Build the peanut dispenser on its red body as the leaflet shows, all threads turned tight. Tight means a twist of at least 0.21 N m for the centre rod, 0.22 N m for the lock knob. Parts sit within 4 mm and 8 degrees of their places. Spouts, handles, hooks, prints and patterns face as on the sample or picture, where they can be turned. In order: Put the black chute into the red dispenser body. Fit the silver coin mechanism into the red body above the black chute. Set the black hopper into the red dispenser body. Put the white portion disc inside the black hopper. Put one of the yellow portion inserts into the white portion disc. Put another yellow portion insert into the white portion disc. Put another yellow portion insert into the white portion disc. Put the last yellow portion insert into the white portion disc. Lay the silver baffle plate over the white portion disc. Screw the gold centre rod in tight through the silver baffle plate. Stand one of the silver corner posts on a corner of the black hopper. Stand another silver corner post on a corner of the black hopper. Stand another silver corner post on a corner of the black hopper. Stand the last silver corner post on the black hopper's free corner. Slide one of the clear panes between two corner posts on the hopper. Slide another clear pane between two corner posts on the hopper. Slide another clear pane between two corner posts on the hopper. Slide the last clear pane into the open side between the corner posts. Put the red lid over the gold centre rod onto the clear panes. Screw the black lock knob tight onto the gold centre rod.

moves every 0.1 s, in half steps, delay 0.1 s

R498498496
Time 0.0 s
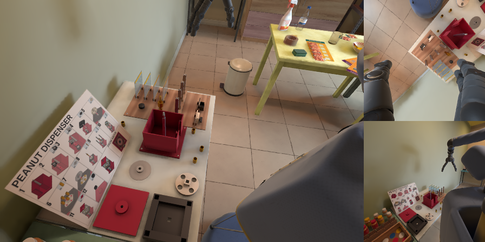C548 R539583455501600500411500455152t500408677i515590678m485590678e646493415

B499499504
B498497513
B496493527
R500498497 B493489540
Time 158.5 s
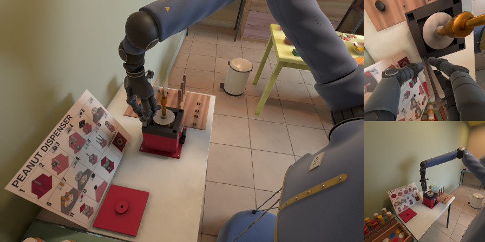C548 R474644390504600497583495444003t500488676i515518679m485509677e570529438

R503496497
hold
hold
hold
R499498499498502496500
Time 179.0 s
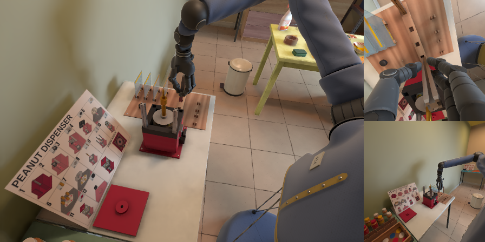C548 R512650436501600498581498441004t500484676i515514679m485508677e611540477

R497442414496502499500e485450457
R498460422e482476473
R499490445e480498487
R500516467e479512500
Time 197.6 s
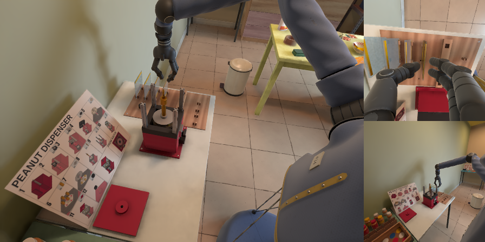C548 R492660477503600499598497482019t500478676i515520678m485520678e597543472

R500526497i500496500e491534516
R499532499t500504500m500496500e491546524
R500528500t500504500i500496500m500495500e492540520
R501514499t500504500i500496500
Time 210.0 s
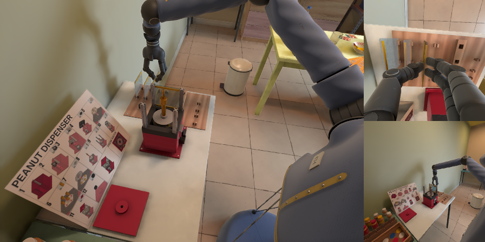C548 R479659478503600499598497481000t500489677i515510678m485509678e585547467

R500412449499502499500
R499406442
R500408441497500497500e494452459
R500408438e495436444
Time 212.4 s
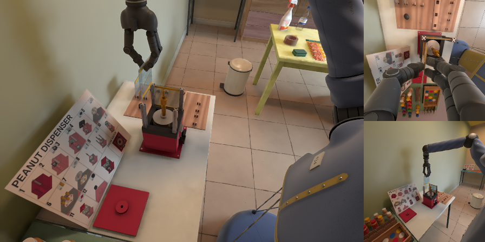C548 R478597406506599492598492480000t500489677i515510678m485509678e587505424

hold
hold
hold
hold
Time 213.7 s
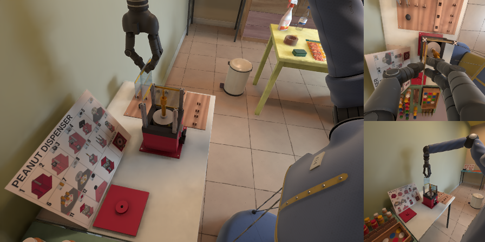C548 R478600407505600493598494484000t500489677i515510678m485509678e588505426

R501506496
R501508493504500498500
R500508492
R500502492504500498500
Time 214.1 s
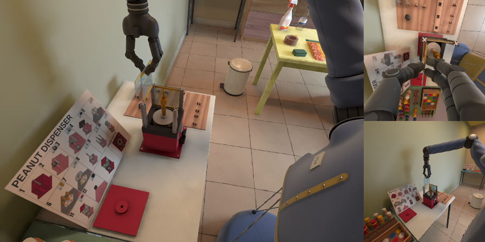C548 R478602407506600495598494484000t500489677i515510678m485509678e588506427

R501498496503500500500
hold
hold
R500514492504500501500
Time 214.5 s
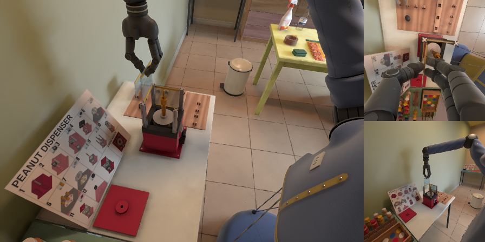C548 R478602407506600496598494483000t500489677i515510678m485509678e587506425

R498532487508500500500
R498552487507500498500
R498562490
R501572496
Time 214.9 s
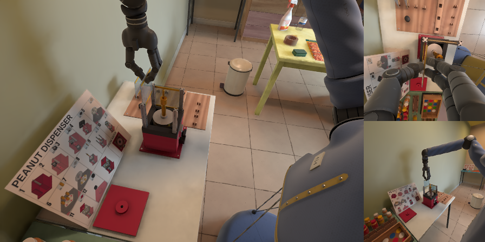C548 R478611405506600500598494483000t500489677i515510678m485509678e584508426

R501572499e482534529
R503566497
R501554496501500501500
R501536496
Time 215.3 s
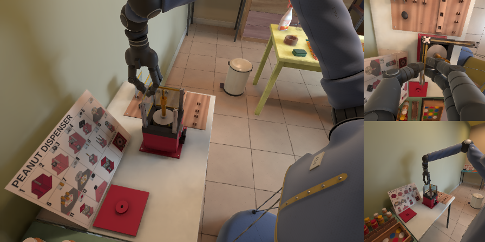C548 R478627405506600501598494483000t500489677i515510678m485509678e580516433

R503522497
hold
hold
hold
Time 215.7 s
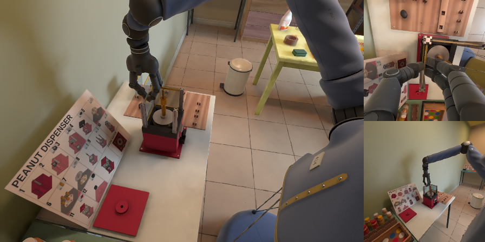C548 R478630405506600501598494483000t500489677i515510678m485509678e580517434

R500498497500502500500t500504498i500497499m500497499
R500498497500504500500t500499500i500499500m500499500
R500496497t500498500i500502500m500502500
R501490496t500497500i500503500m500503500
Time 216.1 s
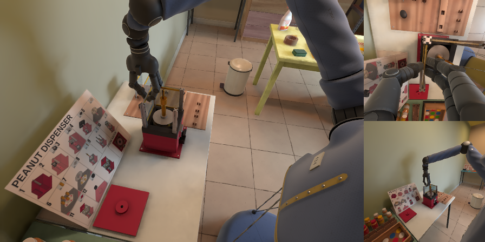C548 R478630405506600500598494482000t500487677i515511678m485510679e579517434

R501474496t500497500i500505500m500504500
R500460503500498500500t500493500i500508500m500509500
R496456534t500493500i500507500m500509500
R492462568500498500500
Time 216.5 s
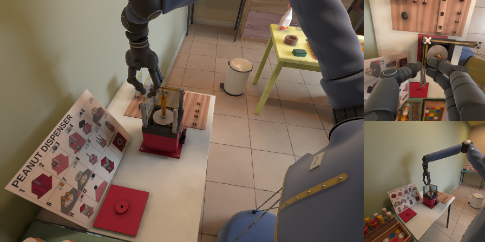C548 R478625406506600500598494483011t500482677i515517678m485515679e581515433

R487472591
R485480603
R484486604501500501500e497506506
R485488605e495508506
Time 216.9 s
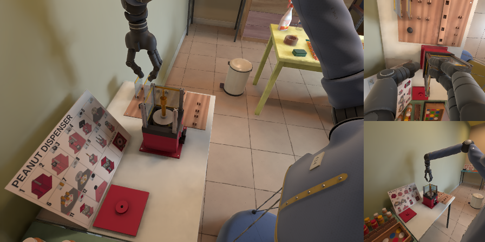C548 R475620427506600499598494483019t500478677i515520678m485521679e582515434

R486492604501502501500e488516508
R486502604501502501500e482524511
R486520598e474542525
R487536594503500503500e474554541
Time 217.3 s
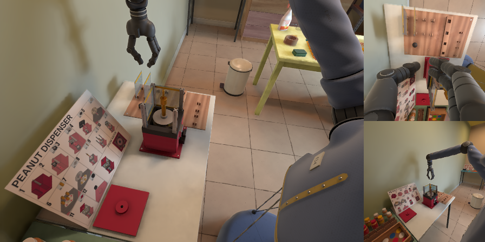C548 R471620450505600499598495482019t500478677i515520678m485521679e581517436

R487556586e474558544
R489568574e475558539
R492580563e475568545
R493586558501502501500e480578552
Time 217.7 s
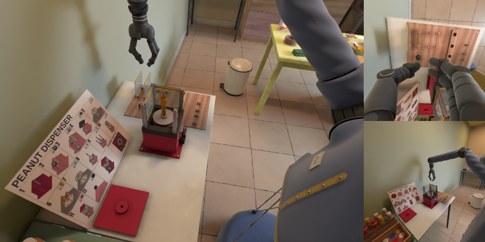C548 R468635470504600499598496482019t500478677i515520678m485521679e576531447

R493586556e481574545
R492580550e482574540
R496566534501500501500e483570539
R497554519
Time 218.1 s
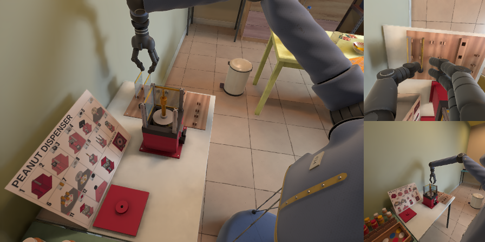C548 R467651480504600499598496482019t500478677i515520678m485521679e573542454

R499538507
R499526499
R501512496
hold
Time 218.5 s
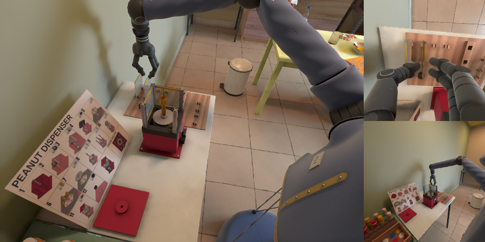C548 R466660482504600499598496482019t500478677i515520678m485521679e572550458

hold
hold
R499512499t500505500i500496500m500494500
R499526499t500506500i500495500
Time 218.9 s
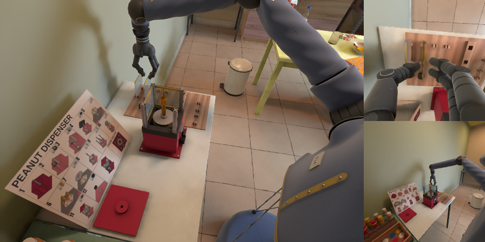C548 R466660482503600499598496482019t500478677i515520678m485521679e572550458

R499532499i500495500m500494499
R500524497t500506500i500495500m500493499
R501512496t500506500i500495500m500494500
Ri500495500m500495500
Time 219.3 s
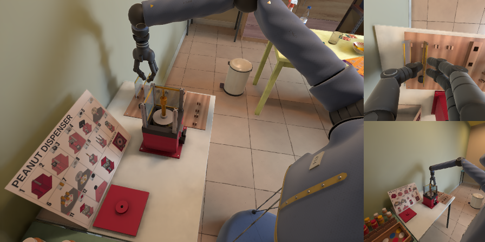C548 R466667482504600499598496482005t500486677i515514678m485513678e571553460

Rt500505500i500495500m500495500
Rt500501500i500494500m500499500
Rt500504498i500498499m500497499
Rt500507497i500496498m500495498
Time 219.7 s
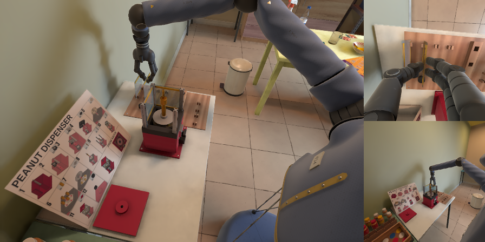C548 R466667482503600499598496482000t500488678i515511679m485510679e571554460

Rt500510496i500495497m500493497
Rt500509496
R501494499t500509496i500494497m500492497
R501480499
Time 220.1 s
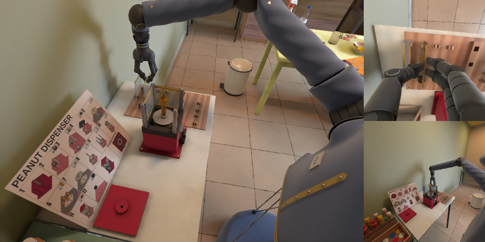C548 R466667482504600499598496482000t500489677i515511678m485510679e571554460

R501460496
R505440488
R509424481
R513408474499500501500
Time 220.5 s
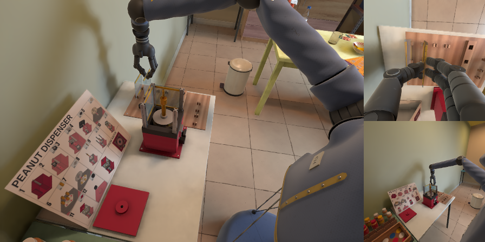C548 R467656480503600500598497482000t500489677i515511678m485510678e573548458

R518398465
R521394462499500499500
R519394461497500497500e504448460
R518394460
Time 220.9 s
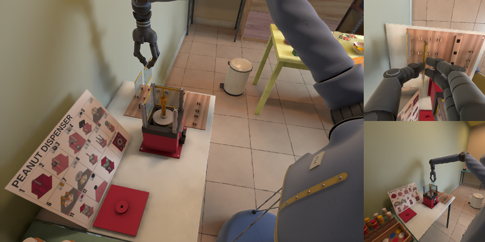C548 R470637474503600499598497482000t500489677i515511678m485510678e578539455

R518394460e505442447
R521394462497502497500e503436438
R521392459e504432428
R521394459e504436425
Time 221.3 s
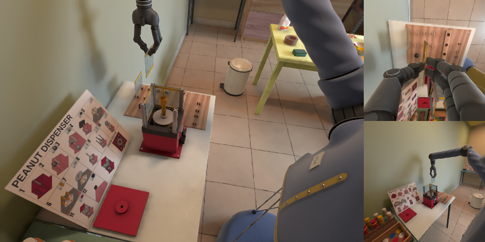C548 R474614466504600497598496481000t500489677i515511678m485510678e581524445

R523398456e502448432
R529408445499500499500e510454447
R536424430497500497500e523452454
R544444416497500497500e539452466
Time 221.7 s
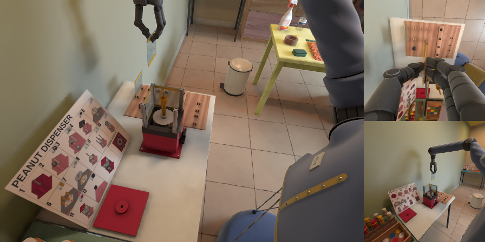C548 R479594456504600496598495481000t500489677i515511678m485510678e586511432

R548464406e551456479
R552484401497500497500e556464492
R552496398e551478509
R551502400496500499500e546490523
